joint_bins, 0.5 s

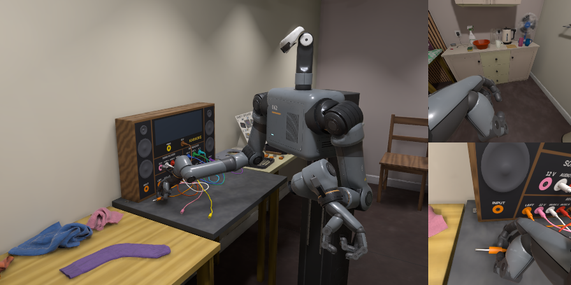R joints -7 23 -2 94 -6 -67 107, 504 -464 25, 42 18 -89, 4 -98 -19, 1, tips 16 33 107, 25 56 109, 6 45 64, -14 42 56. L joints -20 3 13 136 -31 -100 114, 316 497 212, 50 23 -84, 60 -79 13, 11, tips 18 -27 108, 26 -65 109, 6 -44 75, -13 -40 67. Torso joints 772. Base. Camera 916 1051 702, -41 -88 -25, -91 42 -1

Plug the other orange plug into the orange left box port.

146 108 144 128 126 78 166 0 128 128 128 128 129 129 128 128 128 128 128 128 128 128 128 128 128 128 128 28 128 128 128 128 128 128 128 128 128 128 128 128 128 128 128 128
